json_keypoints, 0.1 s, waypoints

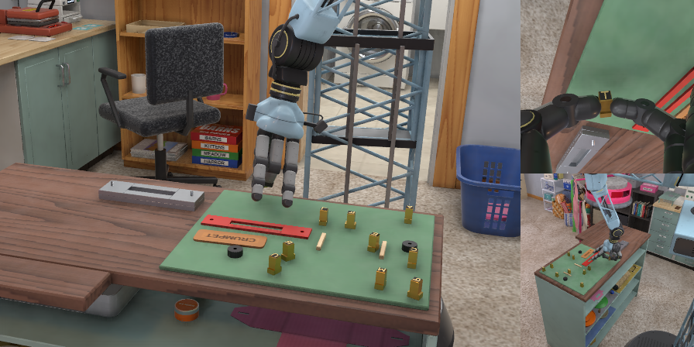R 546 -242 850, 16 -20 -97, 96 25 11, 9, tips 0 -19 158, 30 108 171, 0 13 159, -30 110 169. Camera 1850 -148 1359, -93 -7 -35, -9 100 3
{"arm": {"points": [526.6, -218.4, 966.2, 532.0, -245.9, 848.6, 560.0, -238.6, 851.8], "thumb": [0.0, -19.1, 157.6], "index": [30.3, 107.6, 170.6], "middle": [0.0, 13.4, 159.5], "ring": [-30.3, 110.1, 168.9]}}

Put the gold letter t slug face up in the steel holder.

{"arm": {"points": [533.7, -236.7, 976.3, 536.6, -242.9, 856.1, 556.4, -244.2, 858.3], "thumb": [0.0, -16.8, 156.4], "index": [30.3, 109.8, 169.0], "middle": [0.0, 9.0, 157.6], "ring": [-30.3, 110.2, 168.8]}}
